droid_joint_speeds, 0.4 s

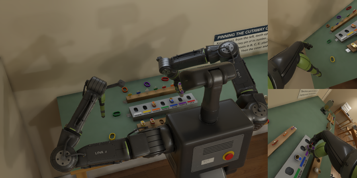R joints 112 10 -115 88 97 -105 154, 481 -101 903, 0 0 -100, 11 -99 0, 14, tips 15 32 124, 24 60 125, 6 61 126, -10 42 56, -22 42 51. L joints 37 91 0 130 90 -89 40, 352 350 1030, 0 0 -100, -100 0 0, 96, tips 15 12 123, 24 -105 124, 6 -106 125, -10 -40 66, -21 -39 59. Torso joints 316. Base. Camera -745 488 1998, 75 -20 -63, -29 -96 -4

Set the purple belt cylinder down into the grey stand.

[-0.15, -0.07, -0.06, -0.19, -0.02, 0.03, 0.12, 1.00, 0.000, 0.000, 0.000, 0.000, 0.000, 0.000, 0.000, 0.000, 0.000, 0.000, 0.000, 0.000, 0.000, 0.000, 0.000, 0.00, 0.00, 0.00, 0.00, 0.00, 0.00, 0.00, 0.00, 0.000, 0.000, 0.000, 0.000, 0.000, 0.000, 0.000, 0.000, 0.000, 0.000, 0.000, 0.000, 0.000, 0.000, 0.000, 0.000, 0.000, 0.000, 0.000]
